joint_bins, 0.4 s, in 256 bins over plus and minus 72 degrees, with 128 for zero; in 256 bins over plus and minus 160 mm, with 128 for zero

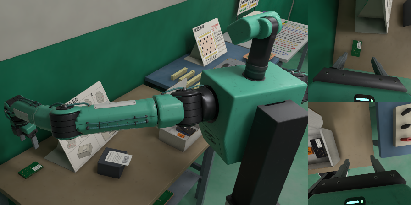R joints 60 51 -74 93 69 -75 10, 623 -312 141, 12 7 -99, 51 -86 1, 67. L joints 66 80 -84 62 106 -70 -81, 502 744 180, 10 -15 -98, -85 -53 0, 76. Torso joints 774. Base. Camera -763 811 1152, 76 -39 -52, -41 -91 9

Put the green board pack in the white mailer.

128 128 128 128 128 128 128 156 118 122 127 120 133 138 122 177 128 128 128 128
